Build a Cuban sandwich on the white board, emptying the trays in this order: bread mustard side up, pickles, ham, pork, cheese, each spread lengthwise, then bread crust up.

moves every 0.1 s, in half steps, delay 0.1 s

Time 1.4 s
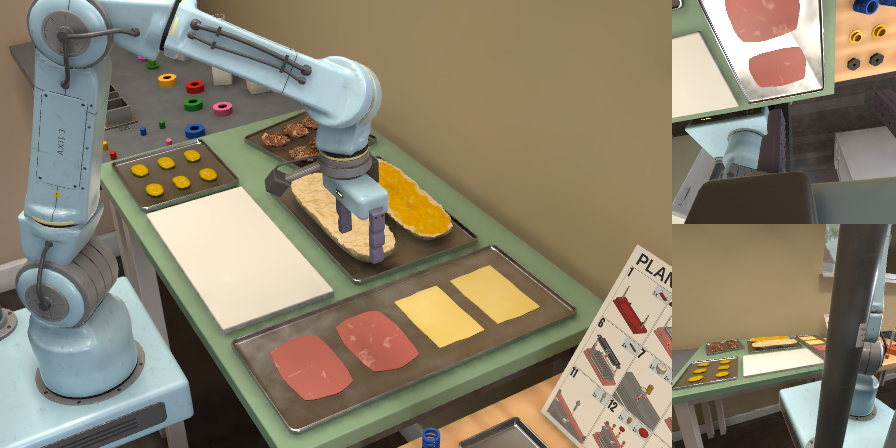C533 R498667499499600500548500412072e422590504

hold
B500495500
B500483500
B500468500
B500455500
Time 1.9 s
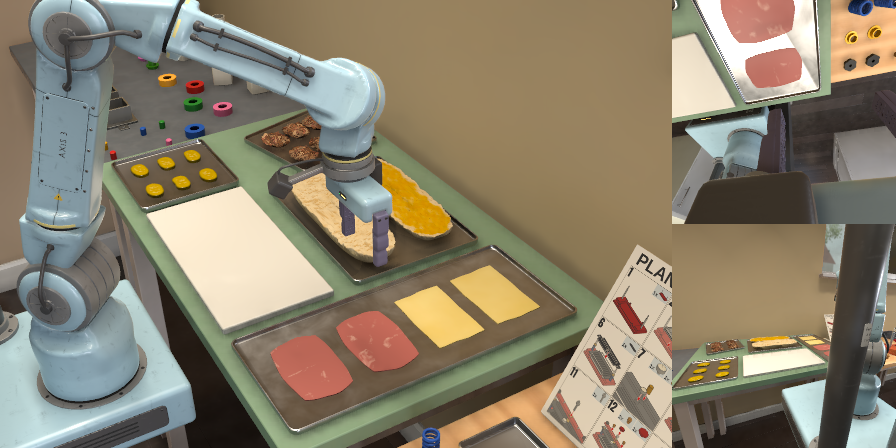C533 R502667493500600499548500412072e425590498

B500449500
B500449500
B500455500
B500466500
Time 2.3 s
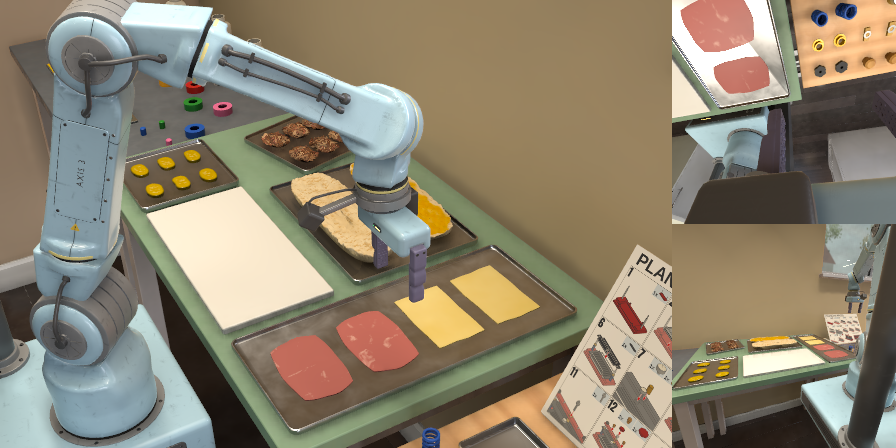C533 R512668474499600500548500412072e435590480

B500483500
hold
hold
hold
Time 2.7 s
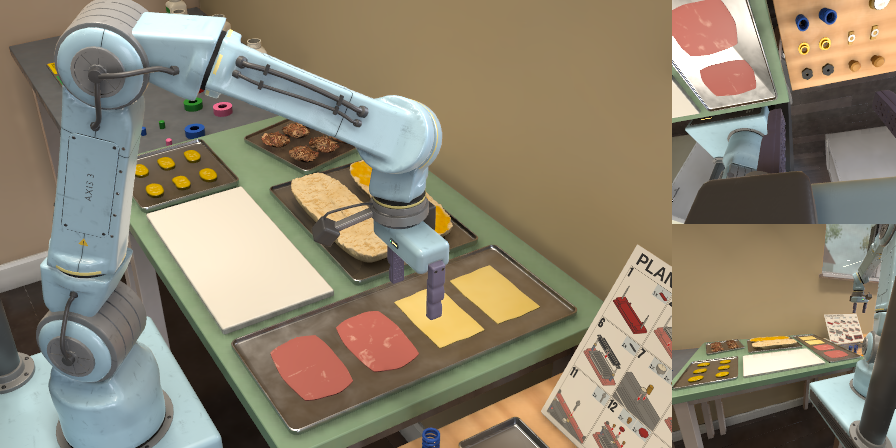C533 R514667471500600500548500412072e437590476

hold
hold
R500500503500498500500
R499500516500484500500
R497498532500466500500
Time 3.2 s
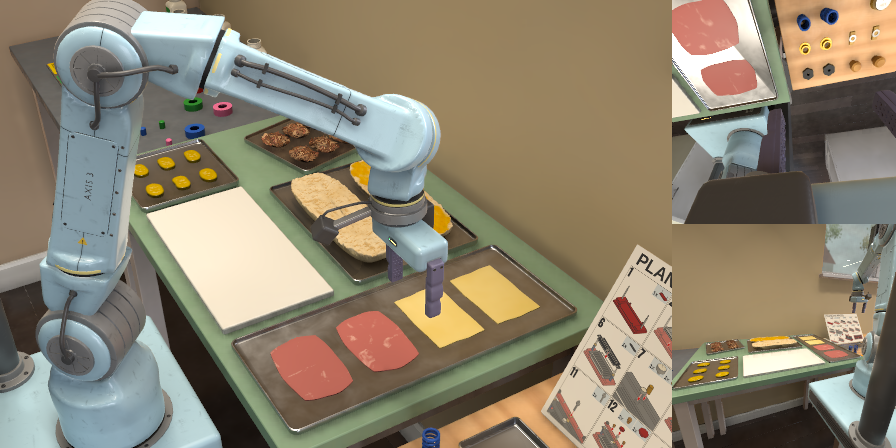C533 R514667472499600500552500415072e437590476

R495496546500452500500
R494496552500442500500
R494496555500436500500
R496496554500436500500
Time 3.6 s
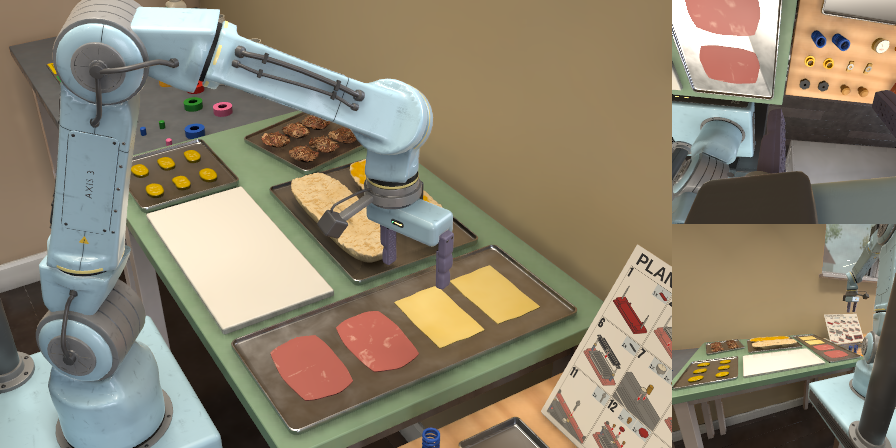C533 R513667483500600499582500443072e435589478

R496496554500436500500
R496498554502434499500
R496498554502434499500
R496496554500436500500
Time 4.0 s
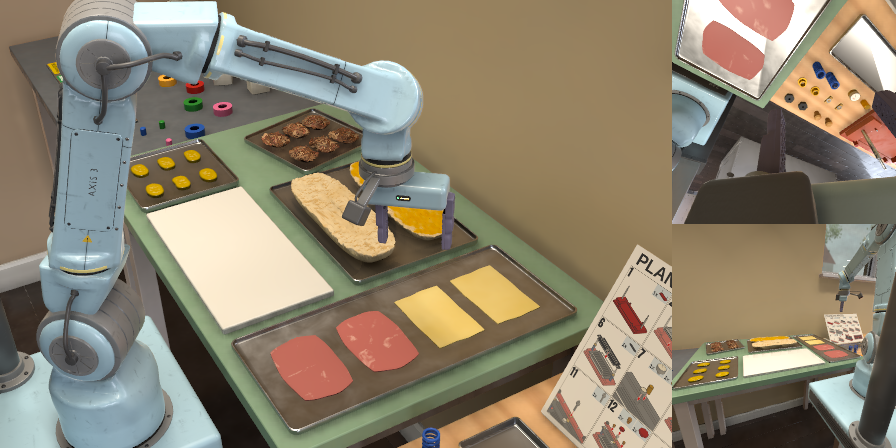C533 R511666494500600500599500489072e435589480

R496496554500436500500
R496498554500436500500
R494498555500436500500
R496496554500440500500
